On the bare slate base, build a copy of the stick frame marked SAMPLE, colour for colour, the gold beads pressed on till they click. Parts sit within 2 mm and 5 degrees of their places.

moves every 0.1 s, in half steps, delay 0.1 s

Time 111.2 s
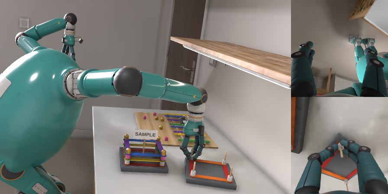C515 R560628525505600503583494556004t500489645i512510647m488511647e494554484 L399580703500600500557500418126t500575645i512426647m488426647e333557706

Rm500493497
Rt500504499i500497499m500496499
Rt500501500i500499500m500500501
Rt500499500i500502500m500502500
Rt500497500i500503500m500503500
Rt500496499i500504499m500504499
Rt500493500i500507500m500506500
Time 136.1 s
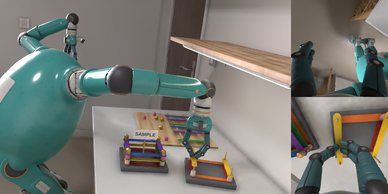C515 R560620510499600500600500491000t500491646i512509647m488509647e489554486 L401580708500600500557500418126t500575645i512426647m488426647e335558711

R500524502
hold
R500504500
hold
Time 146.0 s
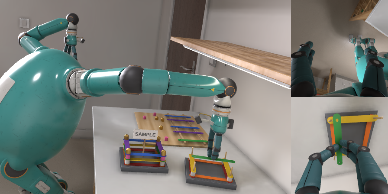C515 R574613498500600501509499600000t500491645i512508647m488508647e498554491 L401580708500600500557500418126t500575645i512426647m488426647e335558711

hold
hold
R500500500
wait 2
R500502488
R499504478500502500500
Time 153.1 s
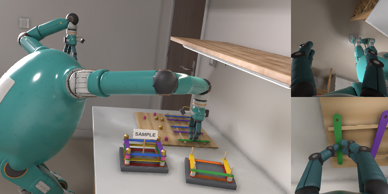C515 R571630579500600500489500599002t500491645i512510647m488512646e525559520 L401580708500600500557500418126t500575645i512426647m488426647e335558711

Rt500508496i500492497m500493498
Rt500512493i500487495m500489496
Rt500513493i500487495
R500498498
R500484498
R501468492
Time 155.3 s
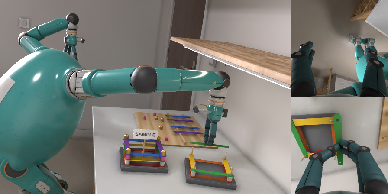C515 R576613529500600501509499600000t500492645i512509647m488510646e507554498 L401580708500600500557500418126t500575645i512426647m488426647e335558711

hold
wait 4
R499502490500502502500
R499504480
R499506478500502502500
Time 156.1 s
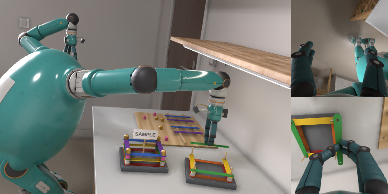C515 R576613528499600500509500600000t500492645i512509647m488510646e507554498 L401580708500600500557500418126t500575645i512426647m488426647e335558711

R500506484
R501508492
R500512498
R500512500
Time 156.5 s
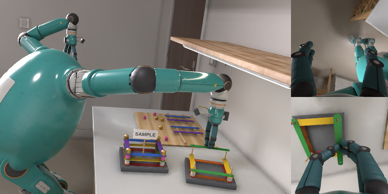C515 R576614525499600500510500599000t500492645i512509647m488510646e506554498 L401580708500600500557500418126t500575645i512426647m488426647e335558711

R500514500
R500524500
R498532500
R498530500
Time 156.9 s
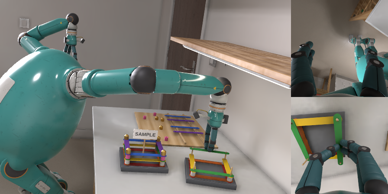C515 R576618524499600500510500599000t500492645i512509647m488510646e506555498 L401580708500600500557500418126t500575645i512426647m488426647e335558711

R500524500
R500514500
hold
hold
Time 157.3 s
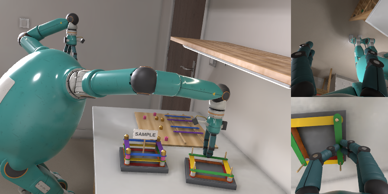C515 R576624524499600500510500599000t500492645i512509647m488510646e507555498 L401580708500600500557500418126t500575645i512426647m488426647e335558711

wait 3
R502498502
hold
hold
R500500500m500491496
Rt500508495i500493496m500495497
Rt500497498i500502498m500502499
Rt500490500i500508500m500508501
Rt500489501i500509500m500509501
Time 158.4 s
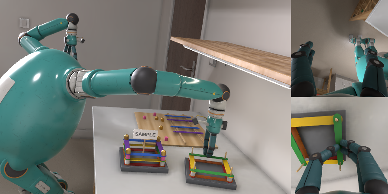C515 R576623525499600500510500599001t500491645i512509646m488510645e507555498 L401580708500600500557500418126t500575645i512426647m488426647e335558711

Ri500508501
hold
Ri500501500m500501500
hold
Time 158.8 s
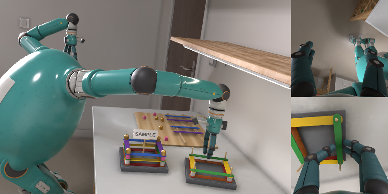C515 R576623525499600500510500599020t500481646i512518646m488518646e507555498 L401580708500600500557500418126t500575645i512426647m488426647e335558711

hold
R500496500
R500484500
R500470500
R499452504
R496440514
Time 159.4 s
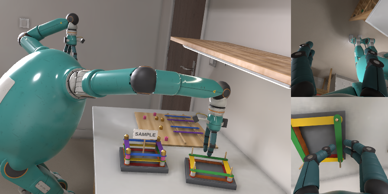C515 R576620525499600500510500599020t500481646i512518646m488518646e506555498 L401580708500600500557500418126t500575645i512426647m488426647e335558711

R484460546
R471490581
R467504597
R467506601500502500500
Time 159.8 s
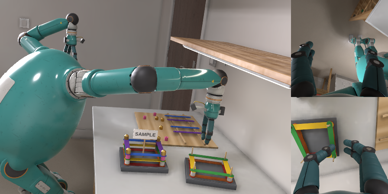C515 R573612534499600500510500599020t500481646i512518646m488518646e507554498 L401580708500600500557500418126t500575645i512426647m488426647e335558711

R467510601
R467512599
R467512599e530498536
R465510600e533496543
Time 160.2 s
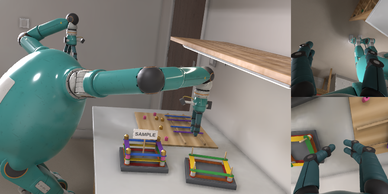C515 R566614557499600500511500599020t500481646i512518646m488518646e513555504 L401580708500600500557500418126t500575645i512426647m488426647e335558711

R467506601502502500500e534496549
R467510599
R467510601
R467510601
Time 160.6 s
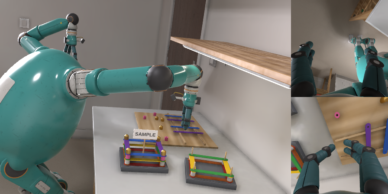C515 R558615579499600500512500599020t500481646i512518646m488518646e520555514 L401580708500600500557500418126t500575645i512426647m488426647e335558711

R467510599
R467510599
R467508601500502498500e526498580
R467508601
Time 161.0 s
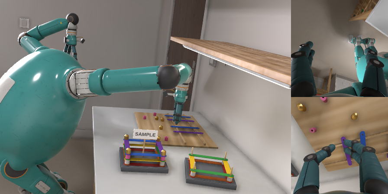C515 R551618601499600500512500599020t500481646i512518646m488518646e528556529 L401580708500600500557500418126t500575645i512426647m488426647e335558711

R467508599
R467510599
R467510599e506504592
R467508601e500504593
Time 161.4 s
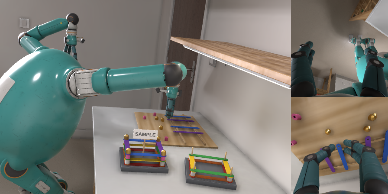C515 R544620624500600499513501599020t500481646i512518646m488518646e532557549 L401580708500600500557500418126t500575645i512426647m488426647e335558711

R467508601e494504594
R467508599502502500500
R470510595
R470510589
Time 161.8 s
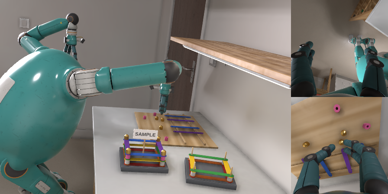C515 R536621646499600500514501599020t500481646i512518646m488518646e531558571 L401580708500600500557500418126t500575645i512426647m488426647e335558711

R477508572500500498500
R483504554
R490502533
R494500515
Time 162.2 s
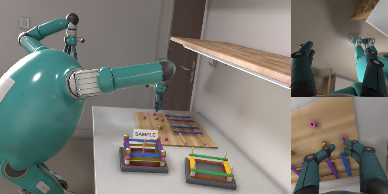C515 R531623662500600499514501599020t500481646i512518646m488518646e527561587 L401580708500600500557500418126t500575645i512426647m488426647e335558711

hold
hold
hold
hold
hold
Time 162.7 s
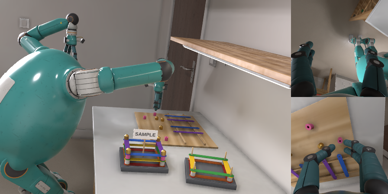C515 R530623664500600500514500599020t500481646i512518646m488518646e526561589 L401580708500600500557500418126t500575645i512426647m488426647e335558711

hold
hold
R500502500
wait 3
R496512499
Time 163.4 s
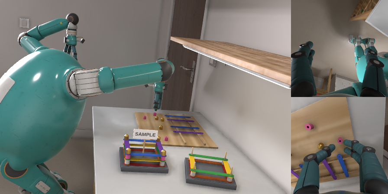C515 R530623664500600500514500599020t500481646i512518646m488518646e526561589 L401580708500600500557500418126t500575645i512426647m488426647e335558711

R492522499e500502500
R494530499
R496532499
R498530500
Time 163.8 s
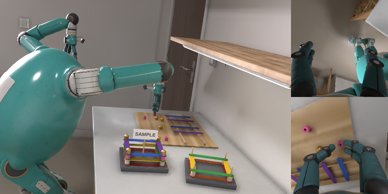C515 R529629664500600500514500599020t500481646i512518646m488518646e526562589 L401580708500600500557500418126t500575645i512426647m488426647e335557711

R500516502
R500508500
hold
hold
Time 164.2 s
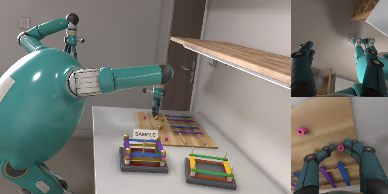C515 R529632664500600500514500599020t500481646i512518646m488518646e527564589 L401580708500600500557500418126t500575645i512426647m488426647e335557711

Rt500505500i500496500m500495500
hold
Rt500505500i500496500m500495500
Rt500505500i500496500m500495500
Rt500505500i500496500m500495500
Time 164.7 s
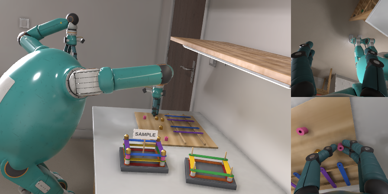C515 R529632664500600500514500599011t500485646i512514646m488514647e527564589 L401580708500600500557500418126t500575645i512426647m488426647e335557711

Rt500505500i500496500m500495500
Rt500501500i500498500m500498500
Rt500503498i500498499m500498499
Rt500507497i500496498m500496498
Rt500510496i500494498m500494497
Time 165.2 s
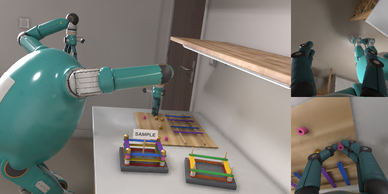C515 R529632664500600500514500599007t500488646i512512647m488511647e527564589 L401580708500600500557500418126t500575645i512426647m488426647e335557711

R500492500t500509496
R500480500i500493498m500494498
R502462496500502500500t500507497i500492497
R504444486i500491496
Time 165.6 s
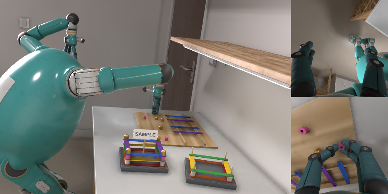C515 R529630664500600500514500599003t500491645i512513647m488509646e527563589 L401580708500600500557500418126t500575645i512426647m488426647e335557711

R513446461500506500500i500492496m500498499
R523470430500512500500e521474428 Le500500498
R532490407500516500500e524480406
R535494400500516500500e521486400
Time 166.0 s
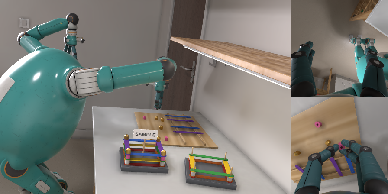C515 R532620655501600500519500598002t500491645i512513646m488507645e529558580 L401580708500600500557500418126t500575645i512426647m488426647e334557710

R535494402500516500500 Le503504504
R533496401500518502500
R533496401500518502500
R535494402500516500500
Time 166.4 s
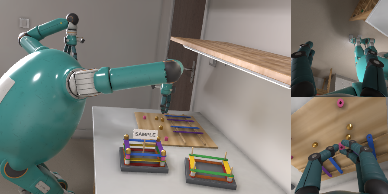C515 R540619633500600501532499595002t500491645i512513646m488507645e532556557 L401580708500600500557500418126t500575645i512426647m488426647e335558711

R535496402500516500500
R533496403500516500500e483492413
R533494401500518500500i500492497m500500501e477490414
R535494402500518500500e474498418
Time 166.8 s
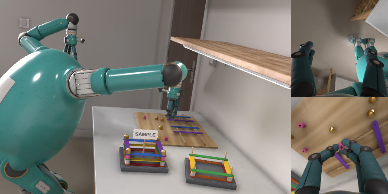C515 R547618611501600502543498590002t500491645i512513646m488507645e530555537 L401580708500600500557500418126t500575645i512426647m488426647e335558711

R535496400500516500500e470502420
R535496402500516500500e467498427
R535494404500516500500
R535492402498518500500
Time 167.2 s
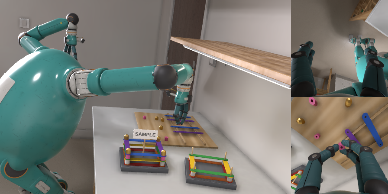C515 R555617589501600502555498584002t500491645i512513646m488507646e523554519 L401580708500600500557500418126t500575645i512426647m488426647e335558711

R533492403498518500500
R535492402500516500500
R535490402500516500500
R535490402500518498500
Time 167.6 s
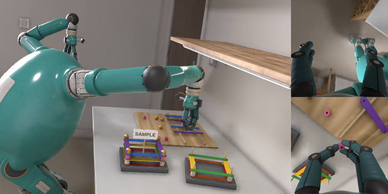C515 R562615567501600502565498576002t500491645i512513646m488507646e515554506 L401580708500600500557500418126t500575645i512426647m488426647e335558711

R535490404500516498500
R535490402500516500500
R535490404500518500500
R535494404498518498500
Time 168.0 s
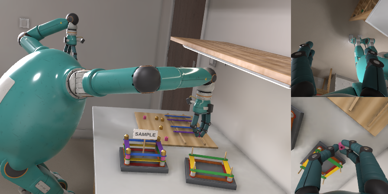C515 R570613545502600503574497567002t500491645i512513646m488507646e508554499 L401580708500600500557500418126t500575645i512426647m488426647e335558711

R533496403498516498500
R535498400500516500500
R535500400500516500500
R535500402500516498500
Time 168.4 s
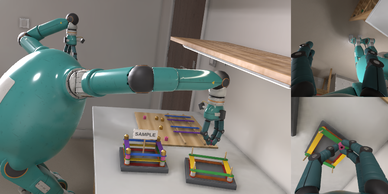C515 R577612523503600503583496556002t500491645i512513646m488507646e505554496 L401580708500600500557500418126t500575645i512426647m488426647e335558711

R535500404500518498500
R535500402498518498500
R534500410498516500500
R528500423498512500500i500491497m500499499
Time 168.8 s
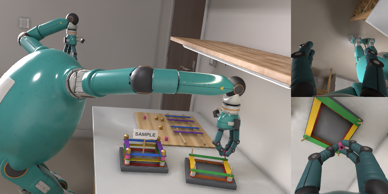C515 R585612501504600503589495545002t500491645i512513646m488507646e507555498 L401580708500600500557500418126t500575645i512426647m488426647e335558711

R522504440498510498500
R515510462500508498500
R509510479
R503504492498502500500
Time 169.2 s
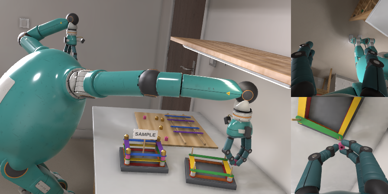C515 R589613488504600503592495538002t500491645i512513646m488507646e514558504 L401580708500600500557500418126t500575645i512426647m488426647e335558711

hold
hold
hold
hold
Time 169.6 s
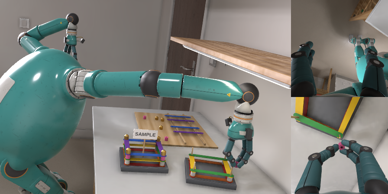C515 R590613487504600502593495537002t500491645i512513646m488507645e514559504 L401580708500600500557500418126t500575645i512426647m488426647e335558711

hold
Rt500505498i500490496
hold
hold
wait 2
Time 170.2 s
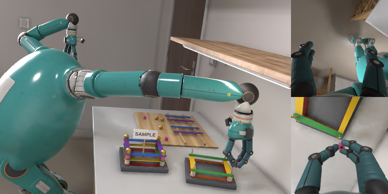C515 R590613487504600502593495537002t500491645i512512646m488507645e514559504 L401580708500600500557500418126t500575645i512426647m488426647e335558711

R500498500
hold
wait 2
R497502510504500499500
R490506519506500497500
